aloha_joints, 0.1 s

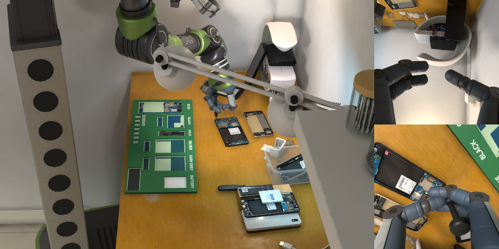R joints -43 4 68 -38 -81 -73, 394 -16 46, -2 3 -100, -57 82 3, 0, tips 0 4 125, 12 -2 128, -12 3 127. L joints -18 -31 128 -46 -57 -61, 438 165 302, 71 -29 -64, 35 94 -4, 24, tips 0 21 130, 12 -20 130, -12 -20 130. Torso joints 792. Base. Camera -116 -1398 1054, 23 78 -58, 96 -28 0
[-0.317, -0.544, 2.238, -0.799, -0.989, -1.056, 0.19, 0.000, 0.021, 0.130, 0.012, -0.020, 0.130, -0.012, -0.020, 0.130, -0.747, 0.067, 1.193, -0.671, -1.409, -1.268, 0.00, 0.000, 0.004, 0.125, 0.012, -0.002, 0.128, -0.012, 0.003, 0.127, 0.792, 0.000, 0.000, 0.000]

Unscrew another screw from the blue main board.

[-0.317, -0.544, 2.238, -0.799, -0.990, -1.056, 0.19, 0.000, 0.021, 0.130, 0.012, -0.020, 0.131, -0.012, -0.020, 0.130, -0.728, -0.039, 1.309, -0.690, -0.982, -1.807, 0.00, 0.000, 0.018, 0.112, 0.012, -0.016, 0.119, -0.012, -0.009, 0.120, 0.792, 0.000, 0.000, 0.000]
